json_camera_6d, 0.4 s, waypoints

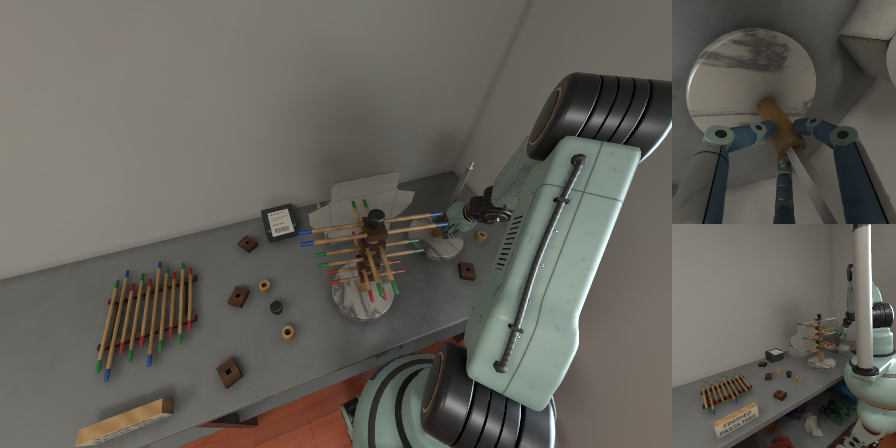R 373 -3 868, -14 19 97, -23 -96 15, 27, tips 0 -19 144, 18 10 146, -22 14 147. Base. Head -22 50. Camera 766, 0 -64 -77
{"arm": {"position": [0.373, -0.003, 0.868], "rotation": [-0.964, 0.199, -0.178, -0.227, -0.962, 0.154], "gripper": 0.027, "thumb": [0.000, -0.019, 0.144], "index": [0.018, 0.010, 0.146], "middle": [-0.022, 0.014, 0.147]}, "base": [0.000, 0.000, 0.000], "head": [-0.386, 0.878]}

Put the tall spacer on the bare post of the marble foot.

{"arm": {"position": [0.373, -0.003, 0.869], "rotation": [-0.964, 0.198, -0.179, -0.226, -0.962, 0.152], "gripper": 0.033, "thumb": [0.000, -0.022, 0.144], "index": [0.020, 0.011, 0.146], "middle": [-0.025, 0.015, 0.147]}, "base": [0.000, 0.000, 0.000], "head": [-0.385, 0.878]}
